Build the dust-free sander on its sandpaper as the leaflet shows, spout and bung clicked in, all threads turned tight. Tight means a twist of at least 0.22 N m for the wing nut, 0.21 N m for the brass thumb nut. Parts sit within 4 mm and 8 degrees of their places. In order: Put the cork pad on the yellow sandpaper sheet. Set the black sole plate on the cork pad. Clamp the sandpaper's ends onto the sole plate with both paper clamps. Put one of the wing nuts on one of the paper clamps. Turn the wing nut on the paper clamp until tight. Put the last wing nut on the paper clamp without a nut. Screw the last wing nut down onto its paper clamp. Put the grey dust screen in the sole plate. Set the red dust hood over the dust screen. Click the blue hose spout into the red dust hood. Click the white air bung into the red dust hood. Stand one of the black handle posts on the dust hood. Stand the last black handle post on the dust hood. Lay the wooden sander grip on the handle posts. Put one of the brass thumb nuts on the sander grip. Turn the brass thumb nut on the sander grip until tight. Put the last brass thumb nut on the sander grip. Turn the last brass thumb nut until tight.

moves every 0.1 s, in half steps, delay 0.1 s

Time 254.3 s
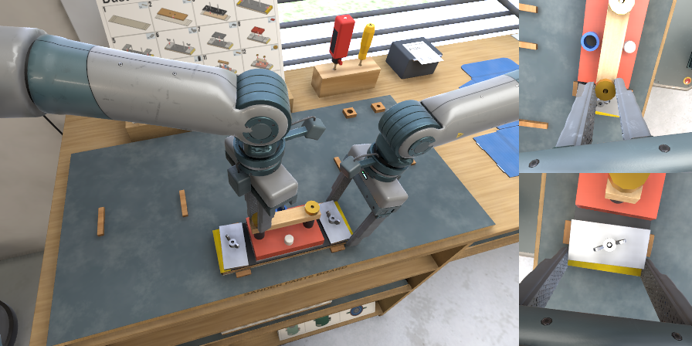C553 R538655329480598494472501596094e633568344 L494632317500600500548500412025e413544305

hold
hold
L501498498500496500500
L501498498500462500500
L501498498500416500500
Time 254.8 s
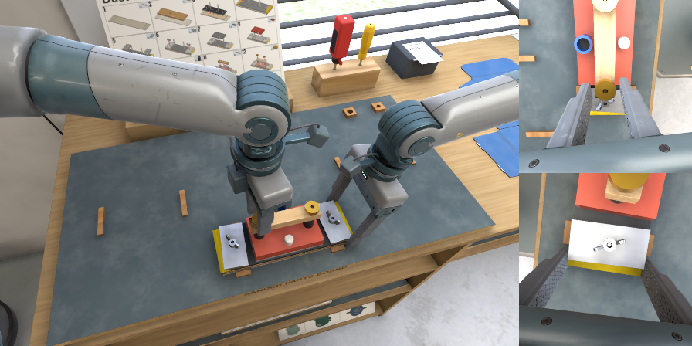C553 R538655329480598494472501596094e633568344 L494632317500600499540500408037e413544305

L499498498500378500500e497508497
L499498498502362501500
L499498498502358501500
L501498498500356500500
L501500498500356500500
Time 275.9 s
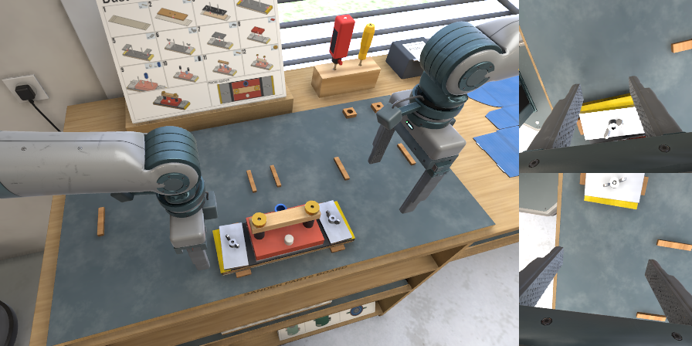C553 R557628335500600499473501596110e641547342 L466650310500600500482500598062e389560283

L507516498
L510504501
L514500502e514498516
L516498502
L518498501
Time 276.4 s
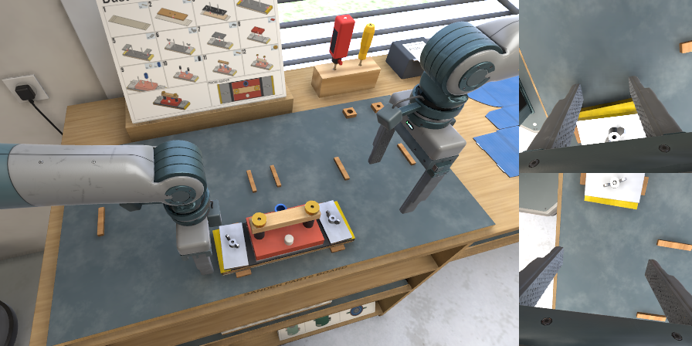C553 R557628335500600499473501596110e641547342 L467655311500600500482500598062e390563284

hold
hold
L499496498
L493494496
L487490496
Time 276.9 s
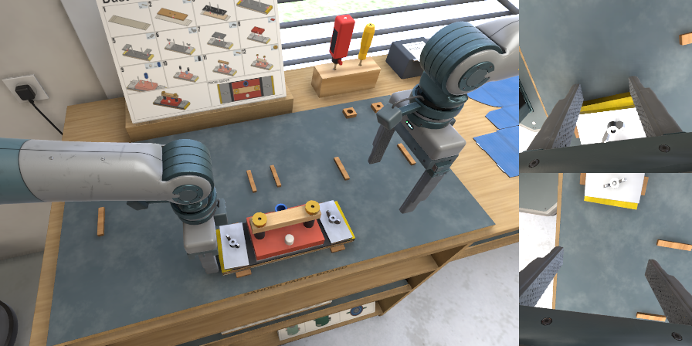C553 R557628335500600499473501596110e641547342 L469655311500600500482500598062e392562286

L483490495
L487492496
hold
L497498497
hold
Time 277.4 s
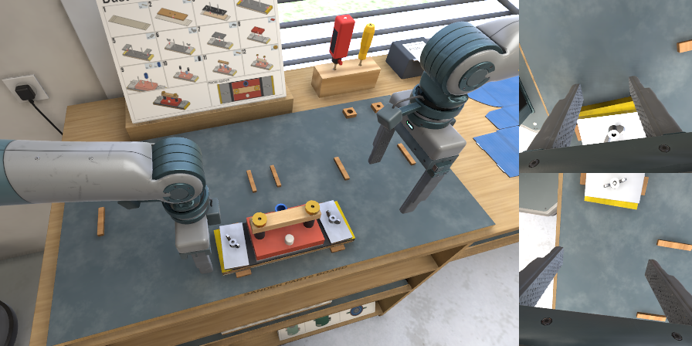C553 R557627335500600499473501596110e641547342 L466653311500600500482500598062e390561284

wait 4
R497500497
hold
hold
hold
L495486496
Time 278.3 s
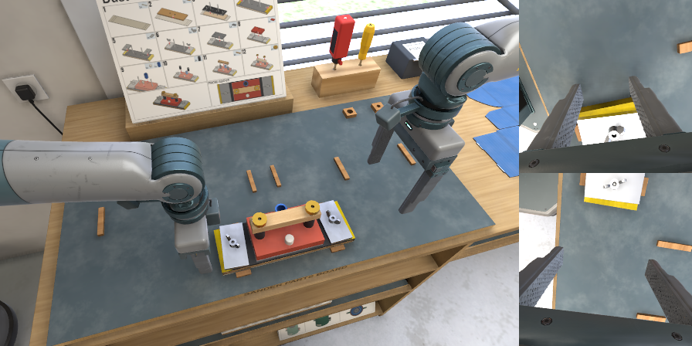C553 R557628335500600499473501596110e640547342 L466653310500600500482500598062e389561284

L489470495
L475438491
L464414488
L456394488
L456394486e466426451
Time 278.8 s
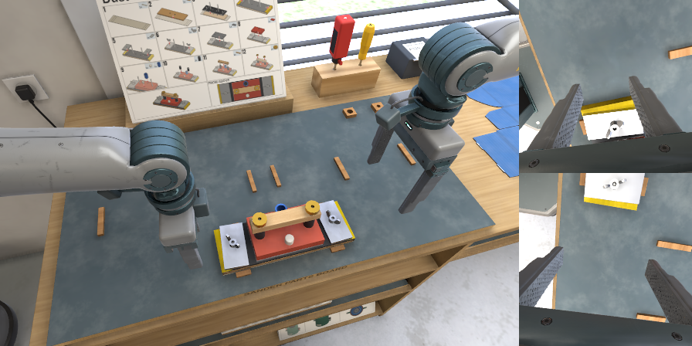C553 R557628335500600499473501596110e640547342 L462642309500600500482500598062e386556280

L464412488e476438460
R501498498 L475438491e481462470
L487466494e492482485
hold
R501498498
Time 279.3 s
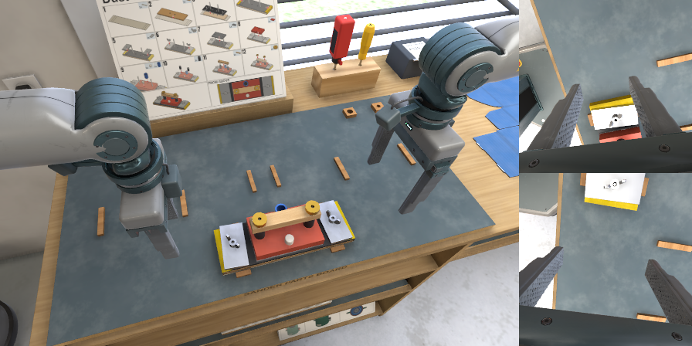C553 R557628334500600499473501596110e640547342 L456628308501600500482500598062e380545271

hold
hold
hold
hold
hold
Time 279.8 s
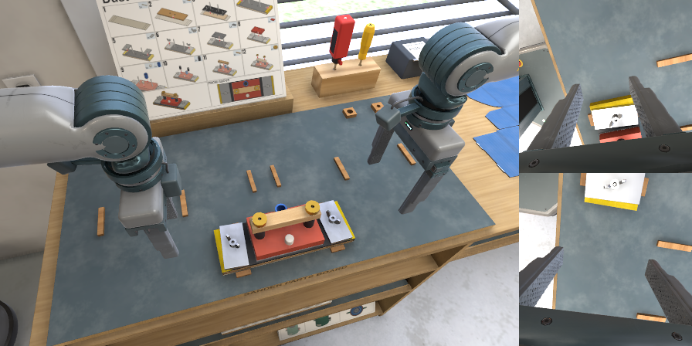C553 R557628334500600499473501596110e640547342 L455628308500600500482500598062e380544271

hold
hold
hold
hold
hold
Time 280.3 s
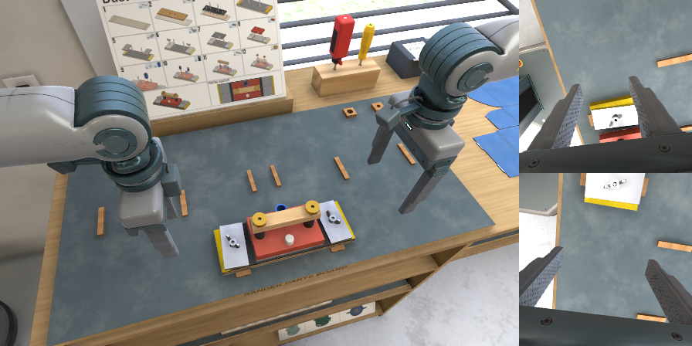C553 R557628334500600499473501596110e640547342 L455628308500600500482500598062e380544271

done
